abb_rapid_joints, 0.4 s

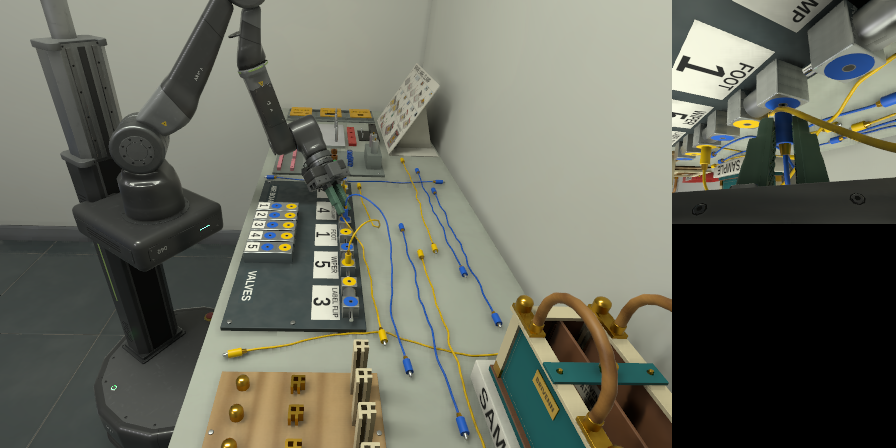R joints -48 45 116 -97 40 152, 473 263 64, 69 -19 -70, 24 97 -1, 12. Torso joints 490. Camera 946 -493 570, -46 71 -53, 82 57 4
MoveAbsJ [-48.4,44.9,116.3,-97.1,40.2,152.4], vmax, fine, tool0;
g_MoveTo 12.5;
Set_torso [489.9];

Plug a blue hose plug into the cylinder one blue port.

MoveAbsJ [-47.7,46.9,116.0,-99.3,40.0,154.8], vmax, fine, tool0;
g_MoveTo 0.5;
